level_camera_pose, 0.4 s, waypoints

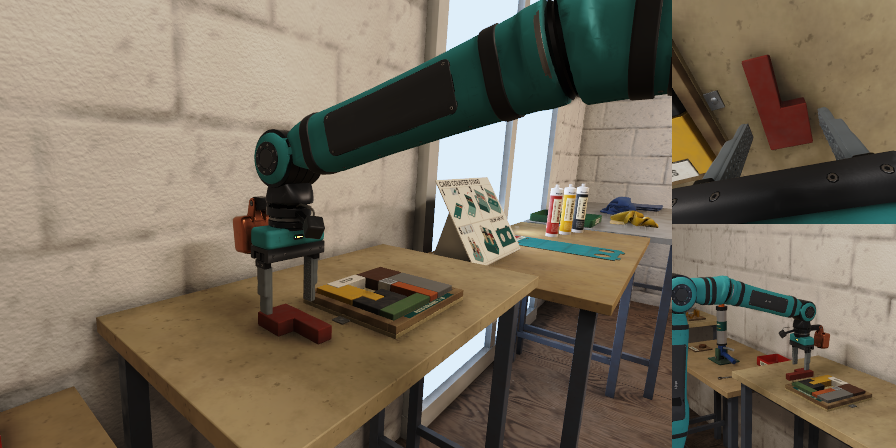R -70 230 592, 0 100 0, -72 0 -70, 75. Camera 1132, 0 17 98, 100 -3 0
R482557398500600500428500430075

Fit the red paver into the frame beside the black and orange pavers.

R482563398500600500428500430075
